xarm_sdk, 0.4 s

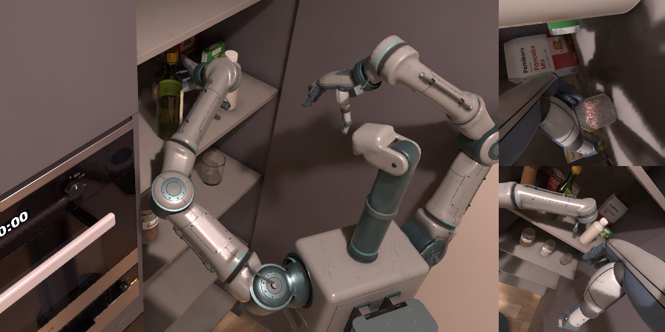R 300 0 199, 0 0 -100, 94 33 0, 93, tips 15 -10 122, 21 103 119, 4 105 123, -13 105 119, -28 101 98. L 690 248 53, 33 76 -56, -92 40 1, 64, tips 15 -7 122, 21 -85 123, 4 -86 123, -12 -89 120, -28 -93 103. Camera -465 602 885, 64 -36 -67, -39 -91 12
right.set_servo_cartesian([300.2, -0.2, 199.3, -180.0, 0.0, 109.4])
right.set_gripper_position(850)
right.move_thumb(14.8, -9.7, 122.0)
right.move_index(21.3, 103.4, 119.1)
right.move_middle(3.9, 105.1, 122.9)
right.move_ring(-12.6, 105.4, 119.5)
right.move_little(-28.4, 101.5, 98.4)
left.set_servo_cartesian([689.8, 248.2, 52.9, 179.2, 56.0, -114.1])
left.set_gripper_position(584)
left.move_thumb(15.3, -6.6, 122.1)
left.move_index(21.2, -85.1, 123.1)
left.move_middle(4.2, -85.9, 122.9)
left.move_ring(-12.3, -88.9, 119.6)
left.move_little(-28.0, -92.7, 102.8)

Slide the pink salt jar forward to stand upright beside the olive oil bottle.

right.set_servo_cartesian([299.5, -0.1, 199.5, -180.0, 0.0, 109.4])
left.set_servo_cartesian([625.4, 225.2, 54.0, 178.6, 56.2, -110.3])
left.set_gripper_position(531)
left.move_thumb(15.3, -11.1, 122.1)
left.move_index(21.2, -87.7, 123.0)
left.move_middle(4.2, -81.1, 123.0)
left.move_ring(-12.3, -88.0, 119.6)
left.move_little(-28.1, -90.1, 103.7)
